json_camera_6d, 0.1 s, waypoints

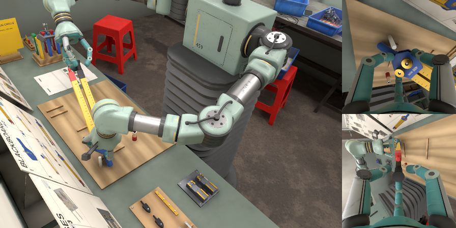R -326 -175 944, 33 94 -4, 9 1 100, 38, tips 0 -27 146, 23 13 146, -23 13 146. L -228 116 914, -26 46 85, -96 -16 -21, 50, tips 0 39 146, 17 -11 145, -34 -21 146. Base. Camera 1586, 10 -74 -67
{"right": {"position": [-0.326, -0.175, 0.944], "rotation": [-0.938, 0.336, 0.080, 0.088, 0.008, 0.996], "gripper": 0.038, "thumb": [0.000, -0.027, 0.146], "index": [0.023, 0.013, 0.146], "middle": [-0.023, 0.013, 0.146]}, "left": {"position": [-0.228, 0.116, 0.914], "rotation": [-0.043, 0.871, -0.489, -0.965, -0.163, -0.206], "gripper": 0.050, "thumb": [0.000, 0.039, 0.146], "index": [0.017, -0.011, 0.145], "middle": [-0.034, -0.021, 0.146]}, "base": [0.000, 0.000, 0.000]}

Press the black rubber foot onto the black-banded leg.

{"right": {"position": [-0.326, -0.175, 0.944], "rotation": [-0.934, 0.347, 0.081, 0.087, 0.002, 0.996], "gripper": 0.040, "thumb": [0.000, -0.028, 0.146], "index": [0.024, 0.014, 0.146], "middle": [-0.025, 0.014, 0.146]}, "left": {"position": [-0.227, 0.115, 0.914], "rotation": [-0.049, 0.876, -0.481, -0.963, -0.169, -0.210], "gripper": 0.036, "thumb": [0.000, 0.026, 0.143], "index": [0.012, -0.009, 0.143], "middle": [-0.020, -0.005, 0.140]}, "base": [0.000, 0.000, 0.000]}
